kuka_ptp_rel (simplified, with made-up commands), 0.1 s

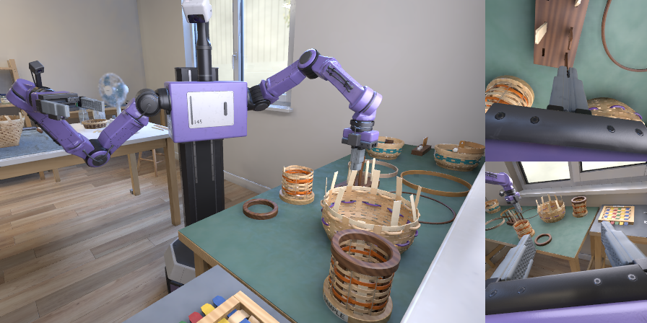R joints -6 45 -125 114 87 100 -69, 414 -424 319, 67 73 -13, 74 -67 0, 94. L joints 130 28 19 72 -15 -77 -44, 600 351 114, 0 0 -100, 96 29 0, 2. Torso joints 621. Base. Camera 1213 -299 400, -88 36 -31, 38 93 0

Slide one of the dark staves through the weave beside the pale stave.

L: PTP_REL {A1 0.92, A2 -0.11, A3 0.02, A4 -0.29, A5 0.79, A6 -1.44, A7 0.36}
L: GRIP(0.0)
